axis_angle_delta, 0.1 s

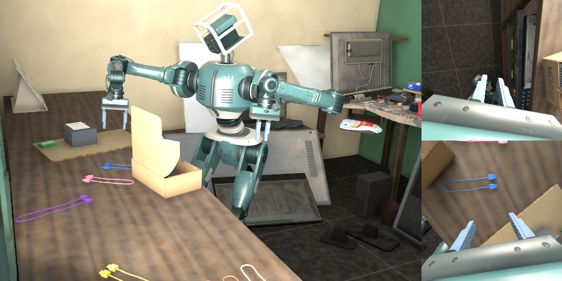R 478 -299 948, 15 3 -99, 60 -80 7, 73. L 349 327 977, 13 -1 -99, 57 -82 8, 22. Base. Camera 1936 939 1516, -84 -44 -31, -48 88 3

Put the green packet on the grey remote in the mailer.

right position: 1.2 -6.1 -0.2; rotation: 0.11 -0.26 -0.96 9.4
left position: 0.0 0.0 0.0
base: 0.0 0.0 0.0
